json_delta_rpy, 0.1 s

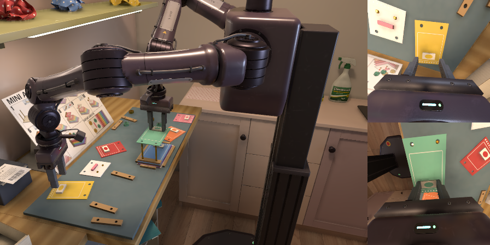R 367 -13 120, 0 0 -100, 100 -3 0, 39. L 595 278 61, 0 0 -100, -25 97 0, 54. Base. Camera 68 868 615, 20 -87 -46, -97 -23 2

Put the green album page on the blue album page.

{"right": {"position": {"x": 0.0, "y": 0.0, "z": -4.0}, "grip": 0.25}}
